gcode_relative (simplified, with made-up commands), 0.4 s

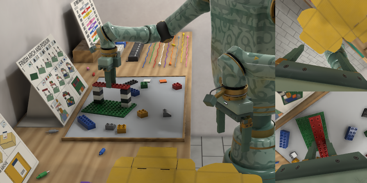R 437 -387 111, 1 -1 -100, -71 -71 0, 31. L 318 320 168, 0 0 -100, -1 -100 0, 110. Base. Camera 905 1207 736, -32 -87 -37, -93 36 -6

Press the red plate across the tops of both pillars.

T1 G91 G1 X0.0 Y0.0 Z-10.0 A0.0 B0.0 C0.0 S0.0
